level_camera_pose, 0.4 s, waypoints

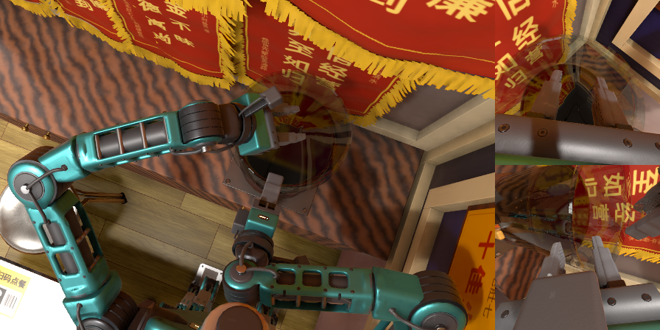R 39 895 89, 25 57 78, 17 -82 54, 38. L 76 848 202, 73 67 16, 20 1 -98, 41. Camera 1267, -1 99 15, 100 1 0
R510724272525557578517418554038 L519712300573567516520501402041

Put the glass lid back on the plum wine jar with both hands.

R509721269 L520711303573566516520501402032
